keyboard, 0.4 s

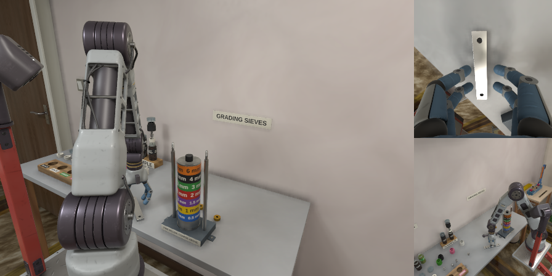R -269 558 830, -1 100 0, 89 1 45, 40, tips 19 -28 147, 18 27 147, -18 27 147, -18 -28 147. Base. Camera 599, 1 32 95, 100 -3 0

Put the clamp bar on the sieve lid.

> a2 f15 s1
